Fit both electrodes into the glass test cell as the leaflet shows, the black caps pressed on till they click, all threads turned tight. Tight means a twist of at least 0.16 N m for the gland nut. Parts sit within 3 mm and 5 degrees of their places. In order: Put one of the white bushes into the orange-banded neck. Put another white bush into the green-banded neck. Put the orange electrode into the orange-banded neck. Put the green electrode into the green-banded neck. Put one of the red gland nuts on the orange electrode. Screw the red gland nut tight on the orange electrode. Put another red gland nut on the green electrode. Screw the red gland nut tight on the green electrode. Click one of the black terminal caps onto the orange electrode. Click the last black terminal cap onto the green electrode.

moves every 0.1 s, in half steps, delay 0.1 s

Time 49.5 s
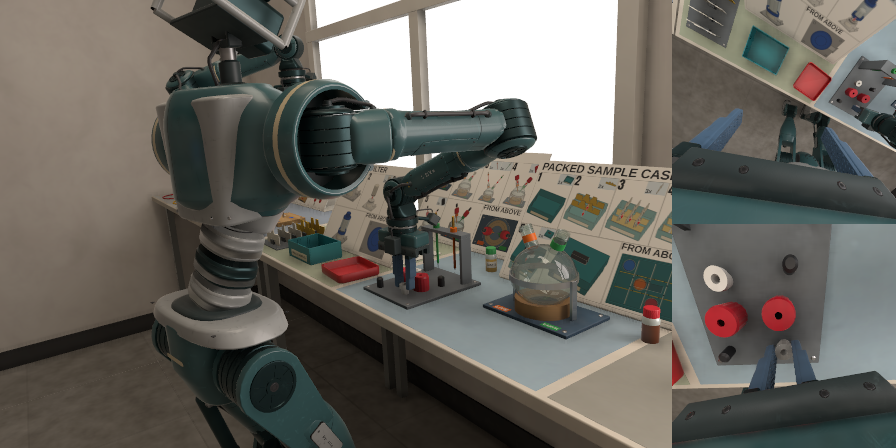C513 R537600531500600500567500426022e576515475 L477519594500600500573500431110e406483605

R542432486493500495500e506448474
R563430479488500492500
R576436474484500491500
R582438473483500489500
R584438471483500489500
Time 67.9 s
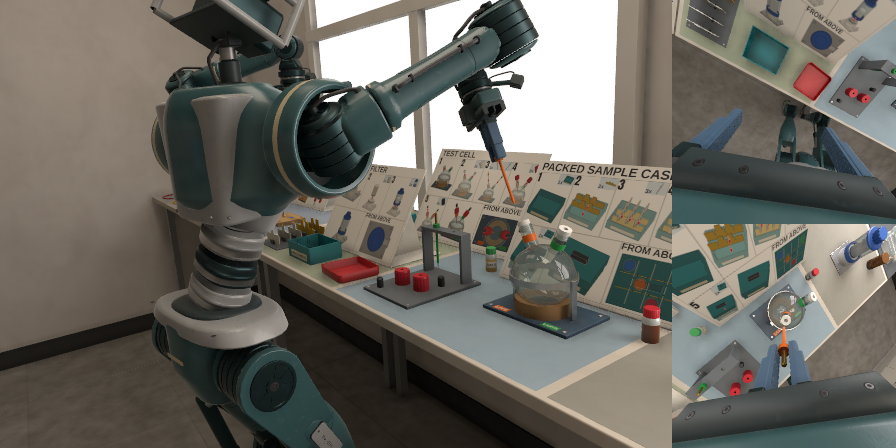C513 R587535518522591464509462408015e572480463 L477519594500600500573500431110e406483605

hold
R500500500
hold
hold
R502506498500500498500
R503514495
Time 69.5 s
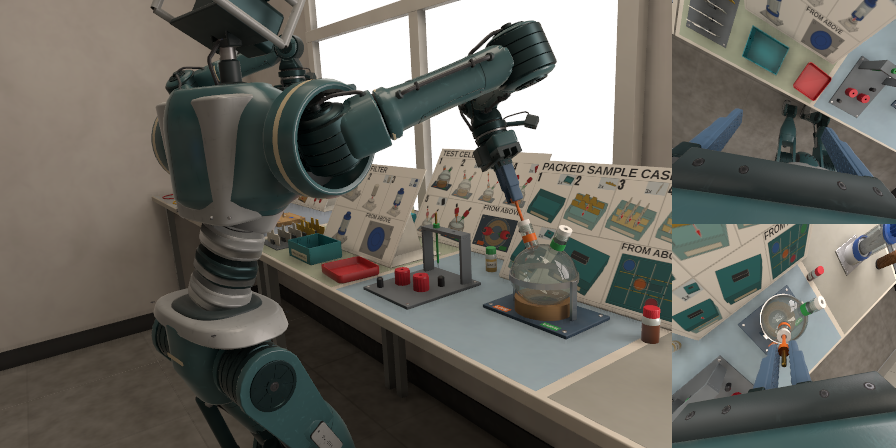C513 R592558509522591464509461408015e576490456 L477519594500600500573500431110e406483605

R507534486
R504520491
R503510497e500498500
hold
hold
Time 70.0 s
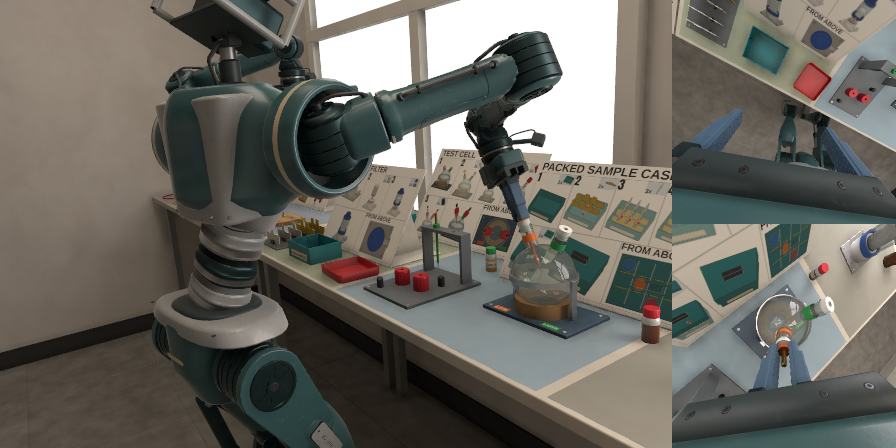C513 R593563508523591464509461408015e577492456 L477519594500600500573500431110e406483605

hold
R500502500500500500512
hold
hold
hold
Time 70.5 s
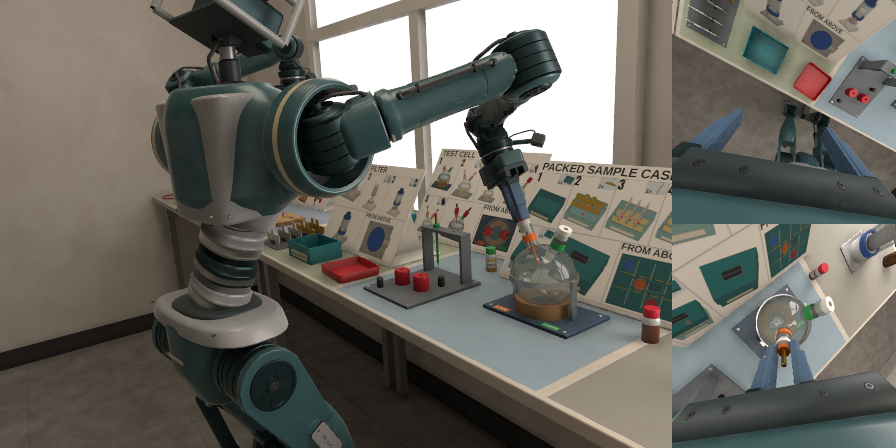C513 R593563508523590464509461408027e577492456 L477519594500600500573500431110e406483605

hold
hold
R497486505
R493468514
R484442528502500500500
R475432545504500501503
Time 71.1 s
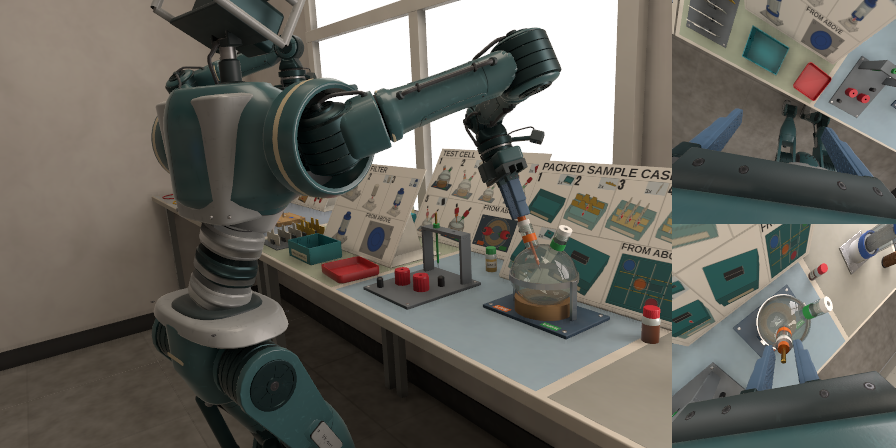C513 R592559509523591464509461408027e576489457 L477519594500600500573500431110e406483605

R460456569510500506500
R448492586515500511500
R442514597520500514500e491506559
R444518597522500514500
R441518600522500514500
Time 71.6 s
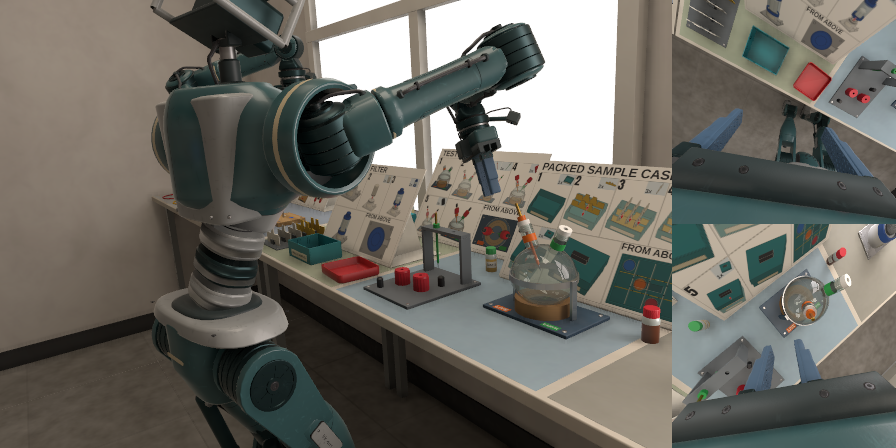C513 R579553532514596477511475404030e574489470 L477519594500600500573500431110e406483605

R441520600522500514500
R443520599521500512500
R442520597521500512500
R447524590521500512500
R454532578519500512500e484522547
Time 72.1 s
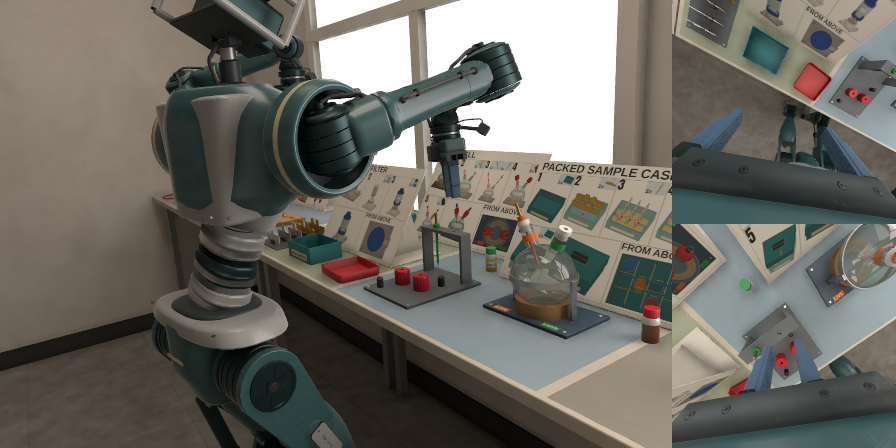C513 R565558555505600493513493401030e570495486 L477519594500600500573500431110e406483605

R472536549e489520531
R490536519
R498522502 L500500500
R502508498502500500500
hold
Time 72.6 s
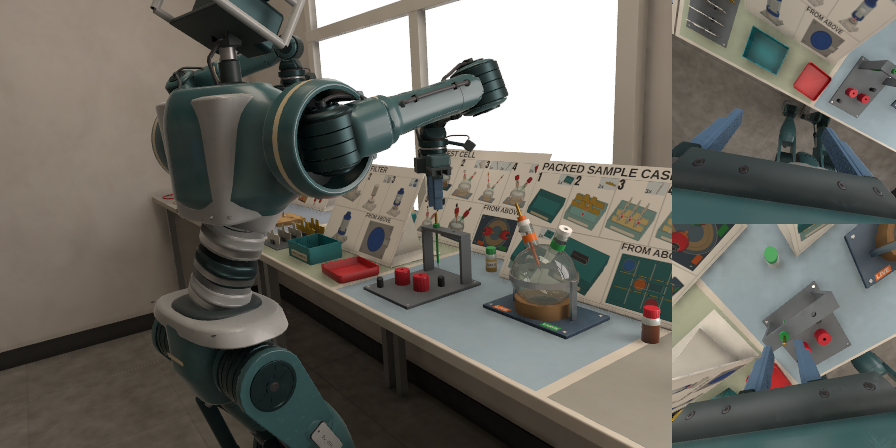C513 R560565564500600500514500401030e568499490 L477519594500600500573500431110e406483605

R502500500
hold
hold
hold
R498512500
R498526500
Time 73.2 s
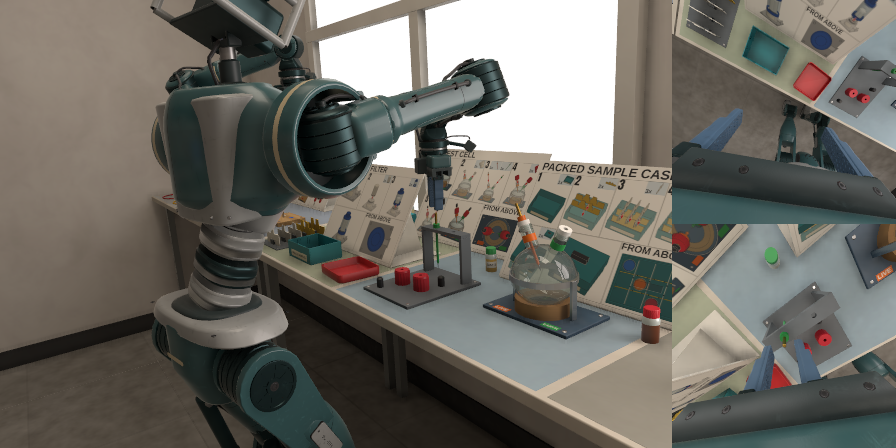C513 R560566564500600500514500401030e568499490 L477519594500600500573500431110e406483605

R500540500
R500546498
R500542498
R500532500
R500518500
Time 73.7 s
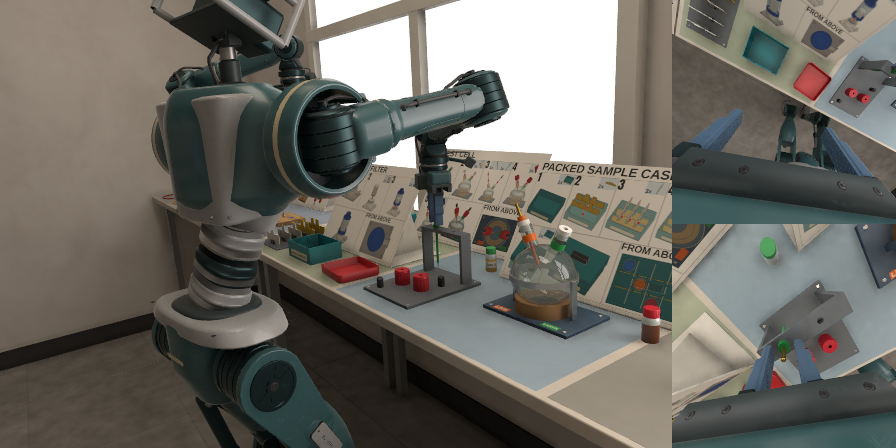C513 R560576564500600500514500401030e569504491 L477519594500600500573500431110e406483605

hold
R500500500
R502498500498500500470
hold
hold
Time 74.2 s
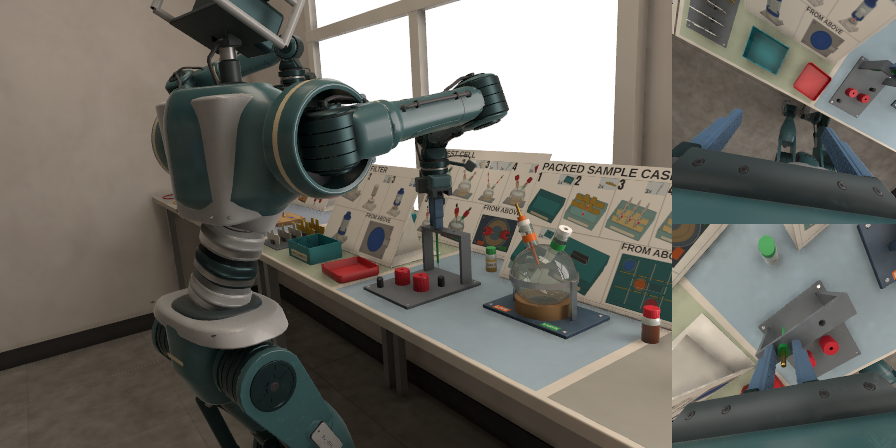C513 R560577563500600499514499401016e568505491 L477519594500600500573500431110e406483605

hold
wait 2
R500484500
R500464502
R500438502
R500420502
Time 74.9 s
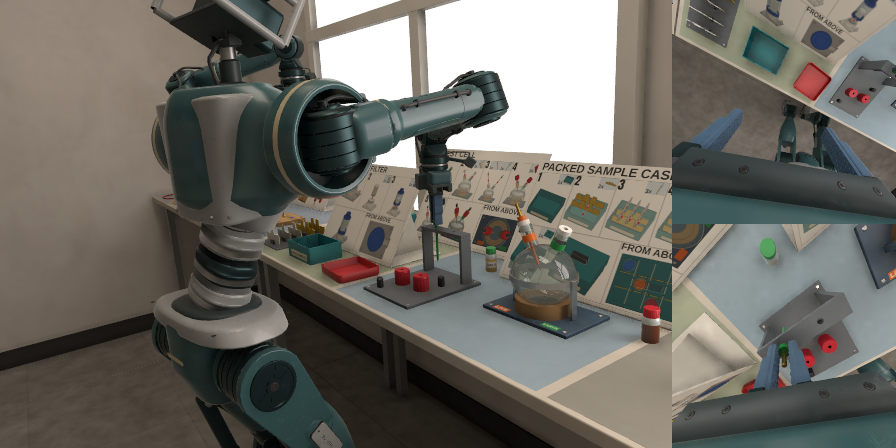C513 R560570564500600500514500401015e568501490 L477519594500600500573500431110e406483605

R502408500
R502404500
R504404499e490450492
R503402497
R509398486502500502500
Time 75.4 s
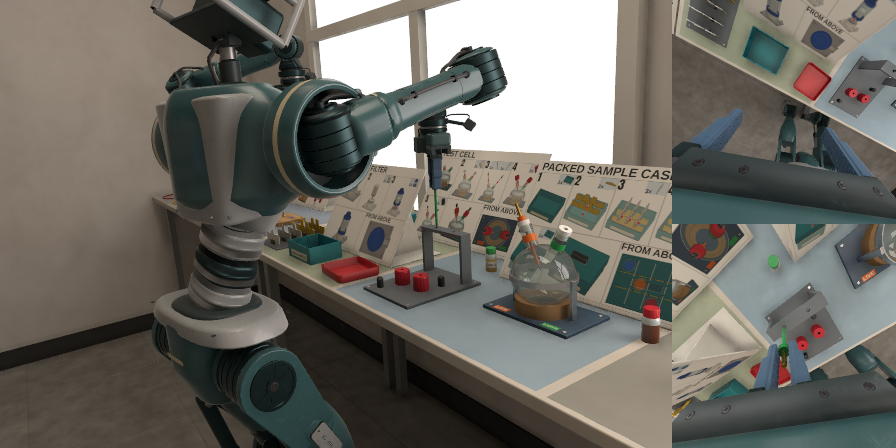C513 R560545563500600500514500401015e567489488 L477519594500600500573500431110e406483605

R518400471505500503500
R532414452505500503500
R540432433507500505500
R549456419510500506500
R555474409510500506500e528502397
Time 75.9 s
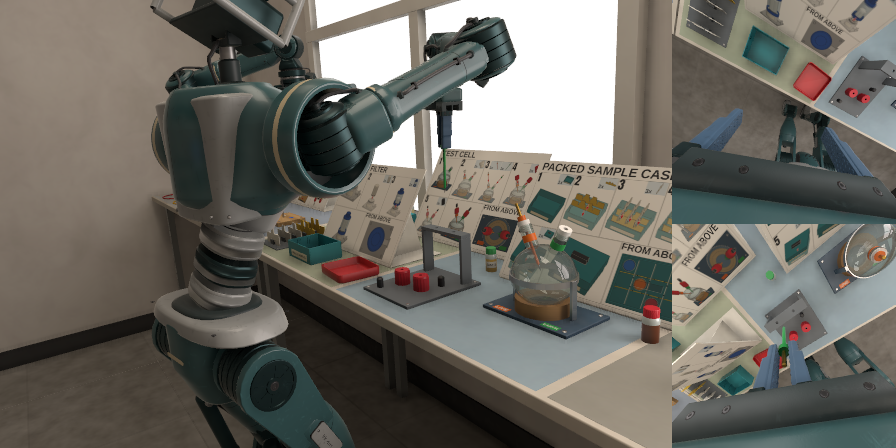C513 R567526552497600505514505401015e571483472 L477519594500600500573500431110e406483605

R557488407508500506500e522510397
R555494408508500506500e516516400
R555496408510500506500
R555496408510500506500
R555498408510500506500
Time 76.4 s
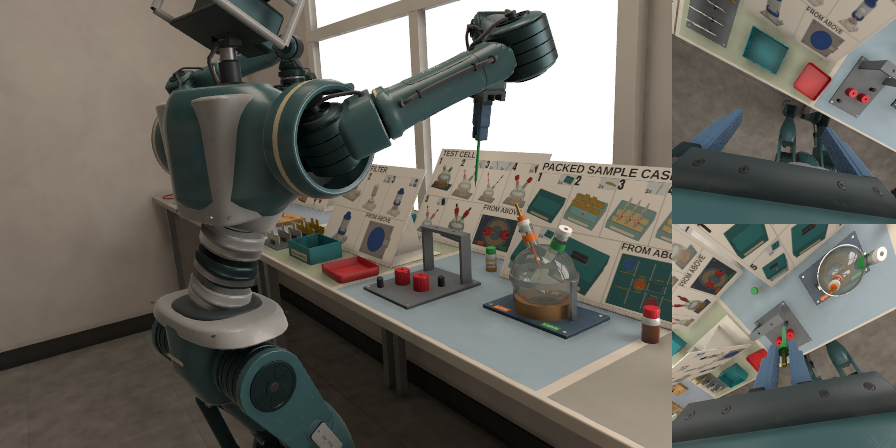C513 R583523526491598515513516402015e575488445 L477519594500600500573500431110e406483605

R557498407510502506500
R557496407510502506500
R557496407510500506500e486520429
R557496407510500508500
R555496408508500508500
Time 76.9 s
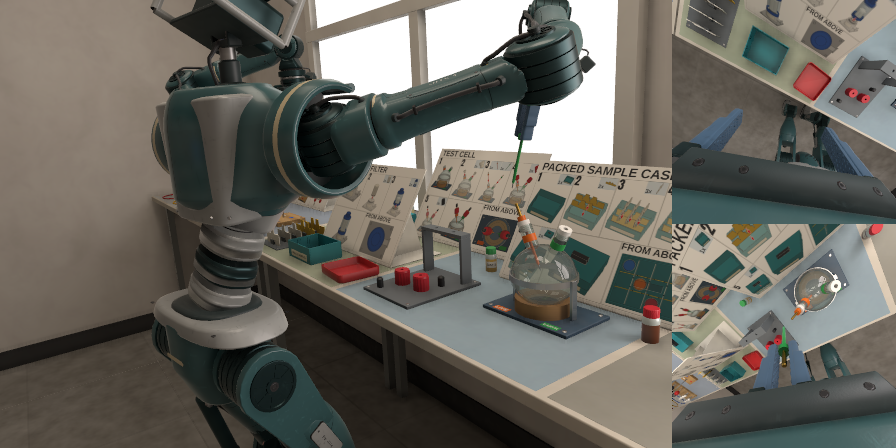C513 R598522501484596525512526404015e573495425 L477519594500600500573500431110e406483605

R555496408508500506500
R555496408510500506500
R555504408510500506500
R550516415510500506500
R533548445507500505500
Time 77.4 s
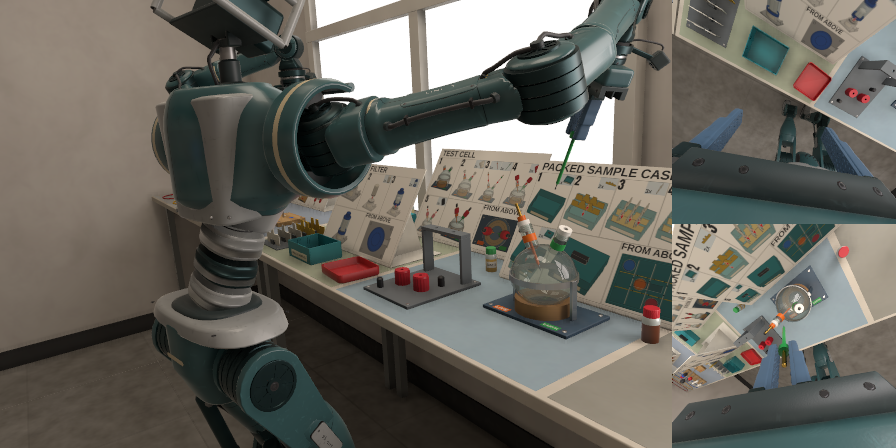C513 R612523478478592533510536407015e570500415 L477519594500600500573500431110e406483605

R510574481505500503500
R495572505
R492548512
R494524510
hold
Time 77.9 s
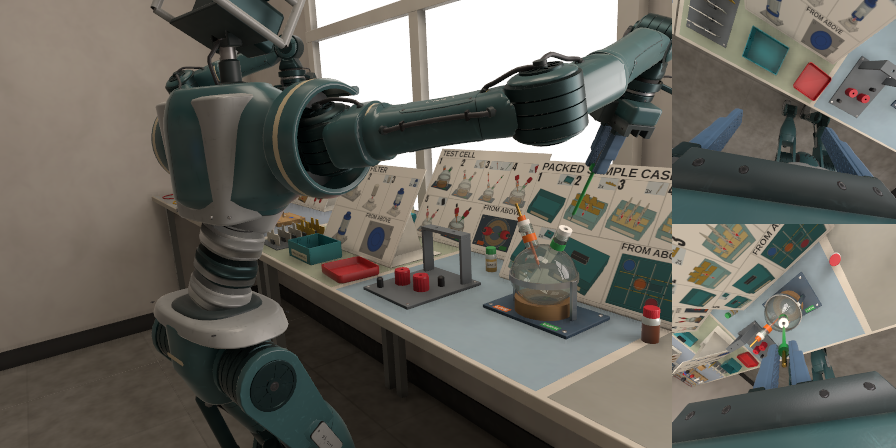C513 R613537477477591535509538408015e568505412 L477519594500600500573500431110e406483605

hold
hold
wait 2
R497508503
R494518508
R492526510
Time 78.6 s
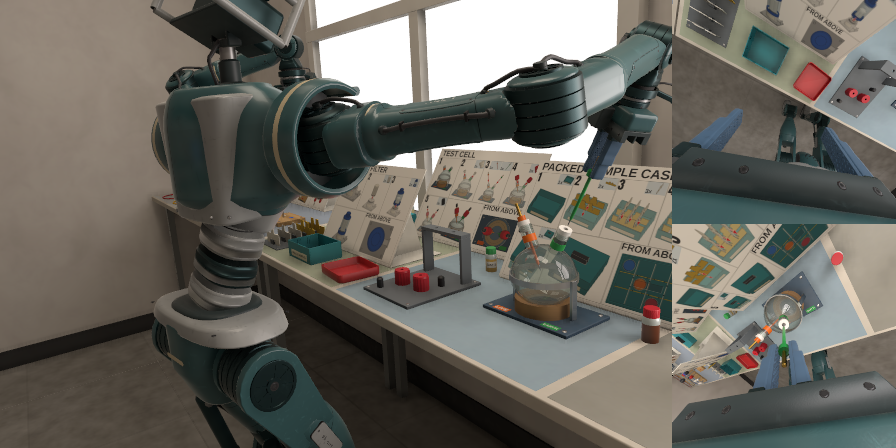C513 R612539478477591535509538408015e568506411 L477519594500600500573500431110e406483605

R491530512
R489538515
R488546519e497502497
R486556522
R483562526502500500500
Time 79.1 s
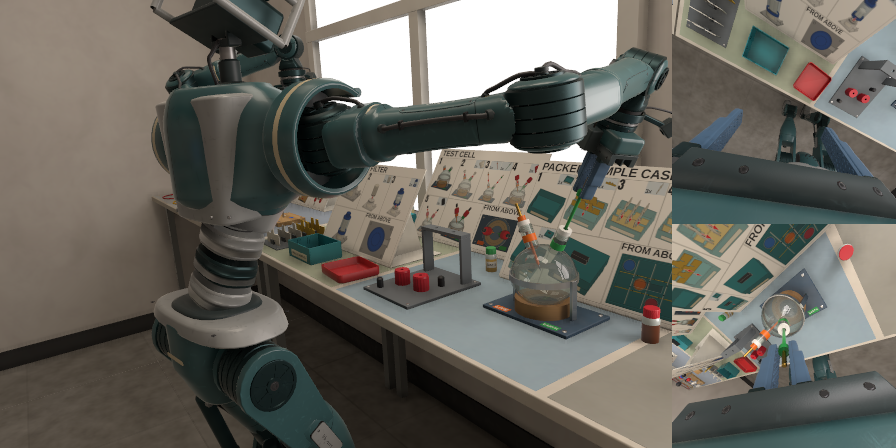C513 R609551483477591535509538408015e568507411 L477519594500600500573500431110e406483605

R483566524
R485558522
R489542517
R492526512
hold
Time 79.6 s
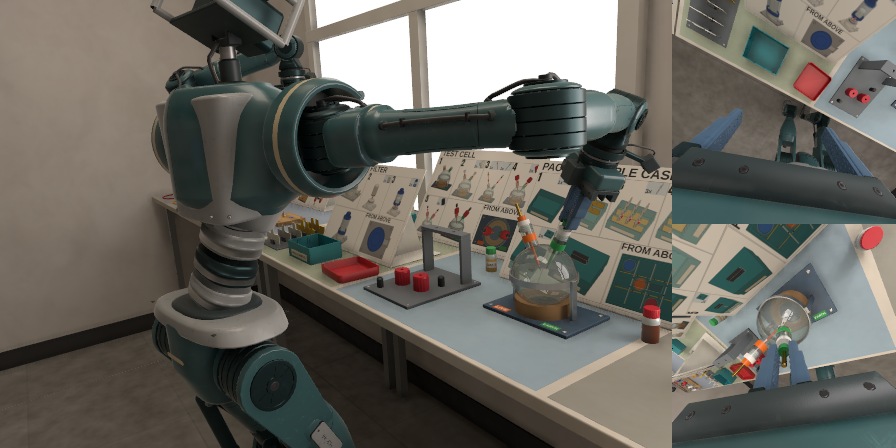C513 R606563487477591536509538408015e568510411 L477519594500600500573500431110e406483605

hold
hold
R500500500500500502512
hold
hold
